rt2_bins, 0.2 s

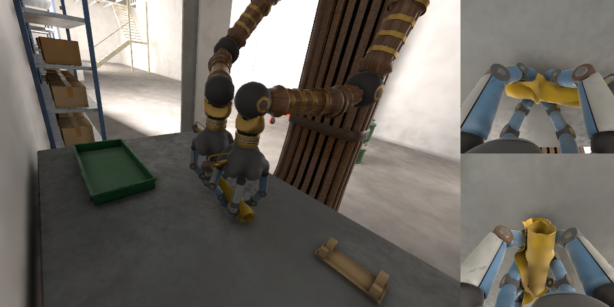R 598 11 845, 1 0 -100, -71 70 -1, 7, tips 0 -12 175, 12 3 175, 2 15 176, -12 -3 174. L 601 144 845, 0 0 -100, 71 -70 0, 36, tips 0 31 178, 25 10 177, -8 -25 178, -27 -7 178. Base. Camera 939 468 1199, -61 -68 -40, -77 63 11

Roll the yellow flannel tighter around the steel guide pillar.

0 121 128 117 128 129 128 255 128 128 128 128 128 128 128 128 128 128 128 128 121 128 117 128 128 128 227 128 128 128 128 128 128 128 128 128 128 128 128 128 128 128
